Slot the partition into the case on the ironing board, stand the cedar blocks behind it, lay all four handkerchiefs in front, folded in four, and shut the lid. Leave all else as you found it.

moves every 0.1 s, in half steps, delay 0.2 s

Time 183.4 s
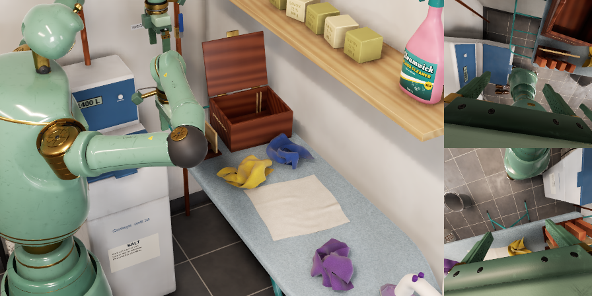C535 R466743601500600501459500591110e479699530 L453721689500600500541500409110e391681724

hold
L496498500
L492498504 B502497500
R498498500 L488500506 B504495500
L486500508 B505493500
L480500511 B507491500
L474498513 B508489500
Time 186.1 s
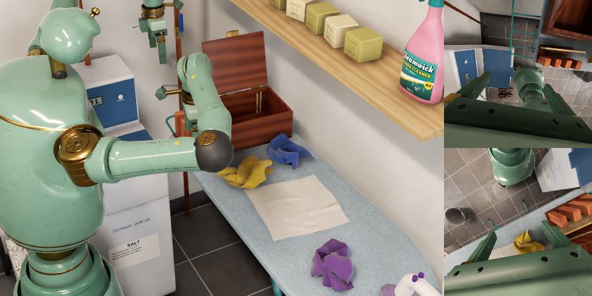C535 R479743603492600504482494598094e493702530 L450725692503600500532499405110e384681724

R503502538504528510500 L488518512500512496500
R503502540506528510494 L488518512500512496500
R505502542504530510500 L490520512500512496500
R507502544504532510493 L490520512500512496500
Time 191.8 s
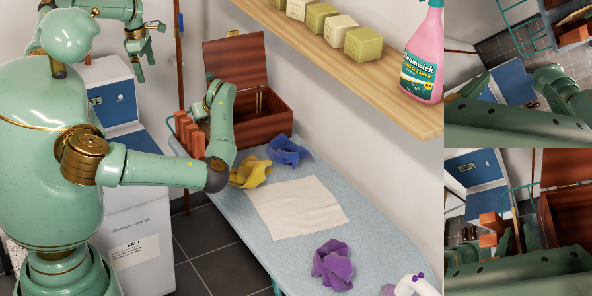C535 R483767666470574560590500544024e492744563 L439750708517598497481500402110e362707735

hold
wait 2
R498488500
R498474500
R498464498500500498500
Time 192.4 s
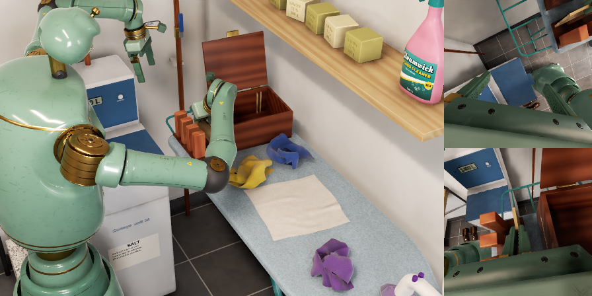C535 R483767666470574560590501544005e492744563 L439750708517598497481500402110e362707735

R500458498
R500452498
R500448500
R498446500
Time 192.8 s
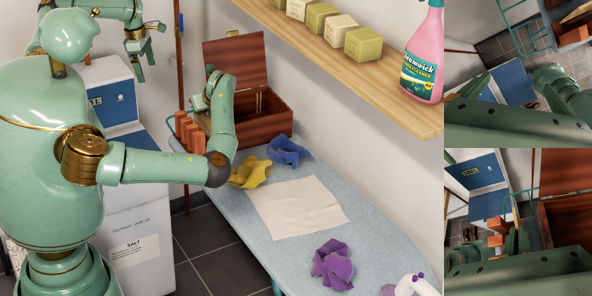C535 R483759665471574560590500544005e493740563 L439750708517598497481500402110e362707735

R498446500
R500450500
R500456500
R500464500
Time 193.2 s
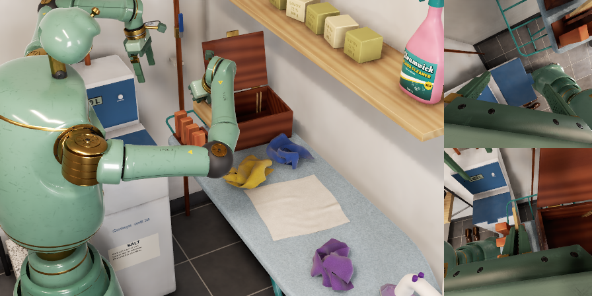C535 R483748666471574560590500544005e494733565 L439750708517598497481500402110e362707735

R500470498
R500482498
hold
R498498500
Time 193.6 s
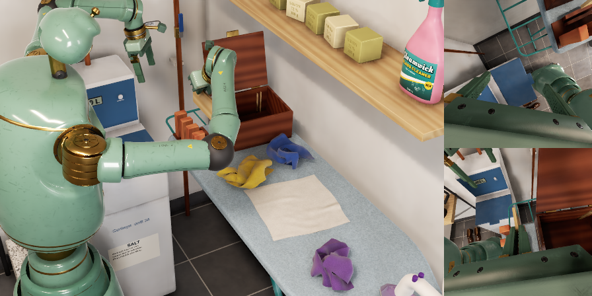C535 R483741665470574560590500544005e495728566 L439750708517598497481500402110e362707735

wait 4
R498498498
hold
R500498498
hold
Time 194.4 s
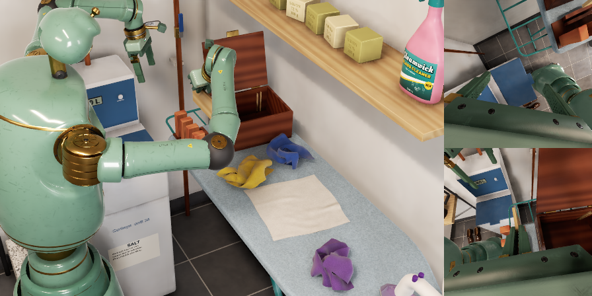C535 R483741665470574560590500544005e495728566 L439750708517598497481500402110e362707735

hold
B501500500
B504498500
B507497500
B511496500
B514494500
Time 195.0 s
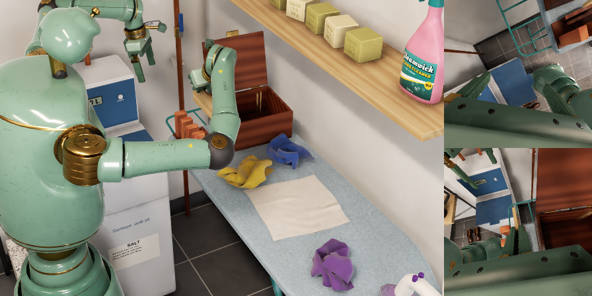C535 R483741665471574560590500544005e495728566 L439750708517598497481500402110e363707735

B518493500
B520492500
B522491500
B524490500
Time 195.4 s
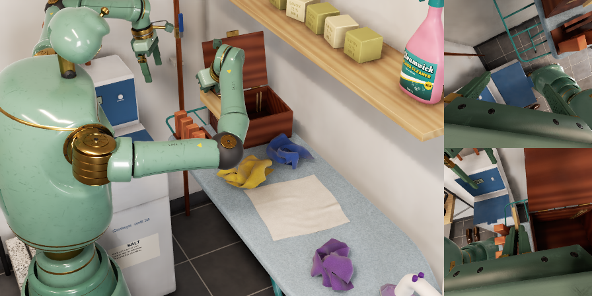C535 R490741666470574560590500544005e502728566 L446750708517598497481500402110e369707735

B525490500
B524490500
B524491500
L498498498 B523491500
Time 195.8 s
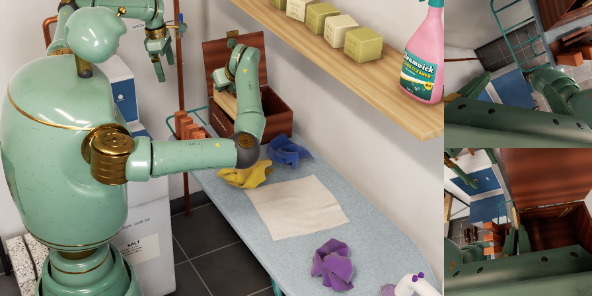C535 R501741666470574560590500544005e512728566 L456750709517598497481500402110e380707735

B520492500
B518493500
B515494500
B512495500
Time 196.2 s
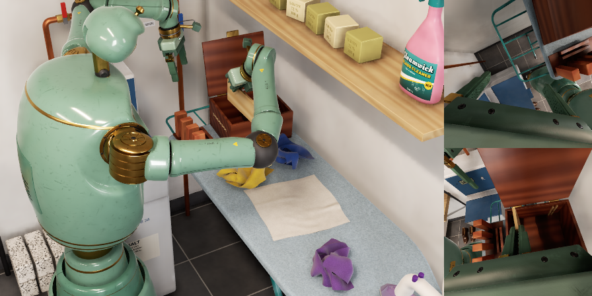C535 R511741667470574560590500544005e523728567 L467750709517598497481500402110e390707736

B508497500
hold
hold
hold
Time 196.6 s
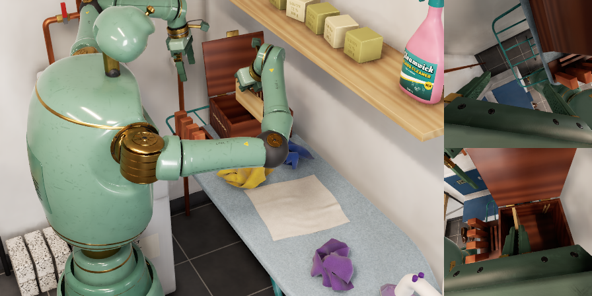C535 R517741667470574560590500544005e528728567 L473750709517598497481500402110e396707736

hold
hold
hold
hold
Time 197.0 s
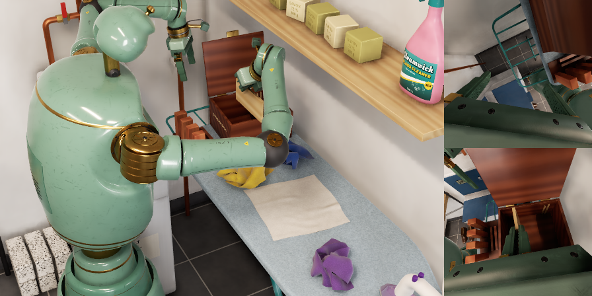C535 R517741667470574560590500544005e528728567 L472750709517598497481500402110e396707736

R504500508
R510502518500502500500
R513502526500504500500
R515502530
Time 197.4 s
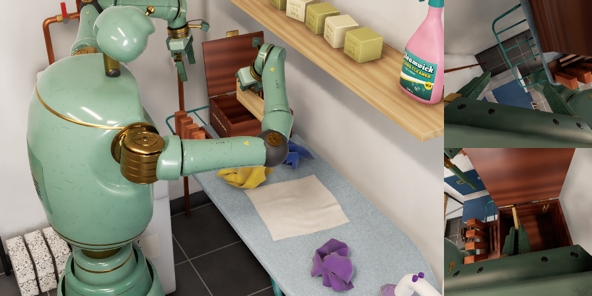C535 R517741668470574560590500544005e528727568 L472750709517598497481500402110e396707736

R519502532500504498500
R521504535500506500500
R525504537500506500500
R527504537
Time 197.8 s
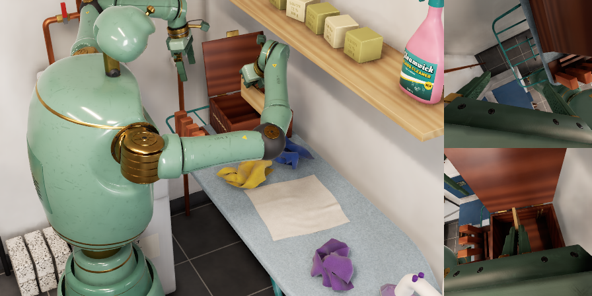C535 R521742675472575560591500542005e527726573 L472750709517598497481500402110e396707736

R531504533502504498500
R533504527502504498500
R531502523500504498500
R529502521500504500500
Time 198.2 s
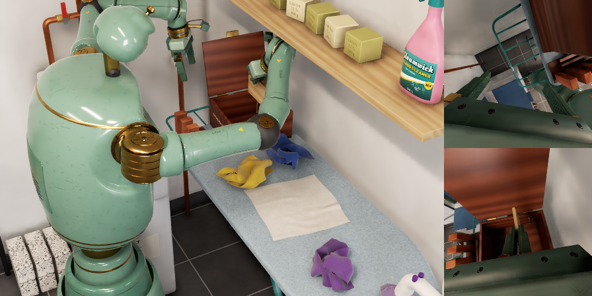C535 R527743682474574561592500539005e524724581 L472750709517598497481500402110e396707736

R524502517
R520502513
R510500508
hold
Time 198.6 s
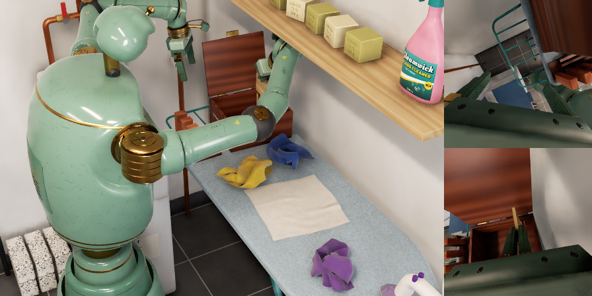C535 R533744686474574562593500538005e521722587 L472750709517598497481500402110e396707736

R500498500
hold
hold
hold
R498502500500502500500
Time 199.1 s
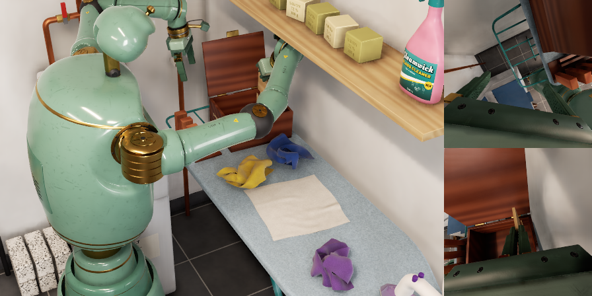C535 R534744687475574562593500537005e520721589 L472750709517598497481500402110e396707736

R500506502
R500510502
R500510500
R498510500
R498508500
